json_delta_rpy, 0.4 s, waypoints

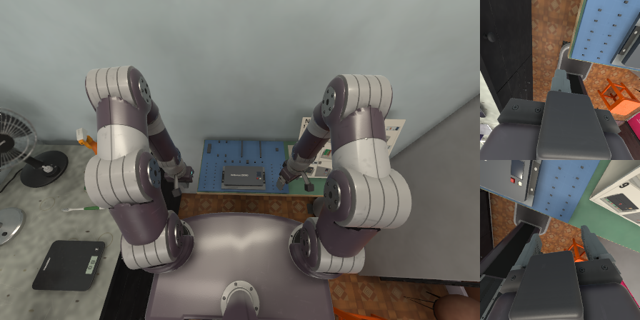R 334 -189 1001, 0 1 -100, 56 -83 -1, 80. L 314 240 984, 0 0 -100, 1 -100 0, 0. Base. Camera 9 2 1726, 50 1 -86, 3 -100 0

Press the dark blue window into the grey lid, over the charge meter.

{"right": {"position": {"x": -36.5, "y": -62.4, "z": -0.4}, "rotation": {"roll": -0.5, "pitch": 0.1, "yaw": -31.1}}, "left": {"position": {"x": 0.1, "y": -0.5, "z": 0.4}, "rotation": {"roll": 0.1, "pitch": -0.1, "yaw": 0.0}}, "base": {"forward": 0.1, "left": -0.2, "turn_left": 0.0}}
